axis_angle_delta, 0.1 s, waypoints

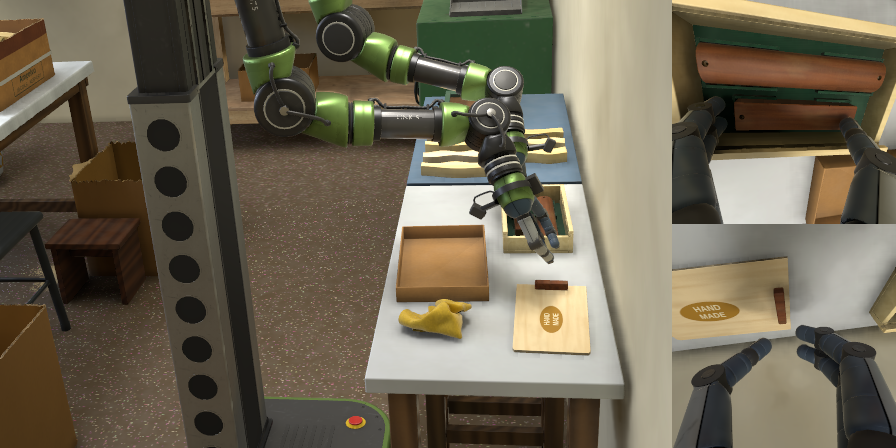R 569 -226 82, 47 0 -88, 5 100 2, 25, tips 0 -22 145, 12 21 146, -12 21 146. L 533 48 39, 14 -14 -98, -1 -99 14, 121, tips 0 70 145, 12 -69 147, -12 -69 147. Base. Camera 478 -1714 826, -16 89 -42, 99 14 -7

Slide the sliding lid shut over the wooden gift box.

right position: 0.0 0.0 0.0; rotation: 0.84 0.21 -0.50 0.1; gripper: 2.6; thumb: 0.0 0.0 0.0; index: 0.0 0.0 0.0; middle: 0.0 0.0 0.0
left position: 0.0 0.0 0.2; rotation: 0.77 0.61 -0.18 0.2; gripper: 12.2; thumb: 0.0 0.0 0.0; index: 0.0 0.0 0.0; middle: 0.0 0.0 0.0
base: 0.0 0.0 0.0
